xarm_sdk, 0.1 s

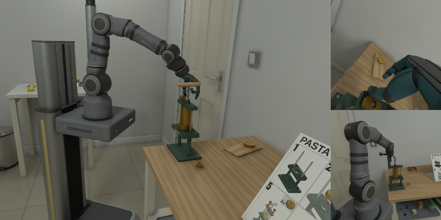R 488 80 252, 0 0 -100, 91 42 0, 18, tips 25 19 104, 13 62 106, 6 36 62. Base. Camera 649 -936 503, -25 92 -30, 96 28 5
arm.set_servo_cartesian([487.9, 80.4, 251.5, 180.0, 0.0, 115.0])
arm.set_gripper_position(192)
arm.move_thumb(25.2, 18.5, 103.7)
arm.move_index(13.2, 62.1, 105.7)
arm.move_middle(5.6, 36.4, 62.0)
base.move(0.0, 0.0, 0.0)

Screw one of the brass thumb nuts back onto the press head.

arm.set_servo_cartesian([480.6, 60.7, 250.1, 180.0, 0.0, 115.0])
arm.set_gripper_position(154)
arm.move_thumb(13.2, 22.5, 103.7)
arm.move_index(13.2, 62.2, 105.7)
arm.move_middle(5.6, 36.5, 62.2)
base.move(0.2, -0.1, 0.0)
